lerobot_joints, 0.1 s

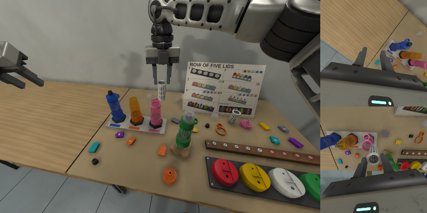R joints 114 12 -102 65 -66 94 52, 512 -52 1074, -1 0 -100, 0 -100 0, 39. L joints 114 74 -87 111 -96 91 46, 459 365 1112, 49 9 -87, 18 -98 0, 39. Torso joints 385. Base. Head -5 40. Camera 125 -8 1268, 76 -7 -64, -9 -100 0
{"right_j1.pos": 114.0, "right_j2.pos": 11.9, "right_j3.pos": -102.1, "right_j4.pos": 65.2, "right_j5.pos": -65.8, "right_j6.pos": 94.3, "right_j7.pos": 51.7, "right_grip.pos": 36, "left_j1.pos": 114.0, "left_j2.pos": 74.1, "left_j3.pos": -86.9, "left_j4.pos": 111.0, "left_j5.pos": -96.4, "left_j6.pos": 91.4, "left_j7.pos": 46.0, "left_grip.pos": 35, "t1.pos": 385.1, "forward.pos": 0.0, "left.pos": 0.0, "turn_left.pos": 0.0, "pan.pos": -5.4, "tilt.pos": 40.0}

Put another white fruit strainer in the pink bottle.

{"right_j1.pos": 112.7, "right_j2.pos": 6.6, "right_j3.pos": -101.8, "right_j4.pos": 59.1, "right_j5.pos": -66.1, "right_j6.pos": 94.2, "right_j7.pos": 51.1, "right_grip.pos": 30, "left_j1.pos": 114.0, "left_j2.pos": 74.0, "left_j3.pos": -86.9, "left_j4.pos": 111.0, "left_j5.pos": -96.4, "left_j6.pos": 91.4, "left_j7.pos": 46.0, "left_grip.pos": 35, "t1.pos": 385.0, "forward.pos": 0.0, "left.pos": 0.0, "turn_left.pos": 0.0, "pan.pos": -5.4, "tilt.pos": 40.0}
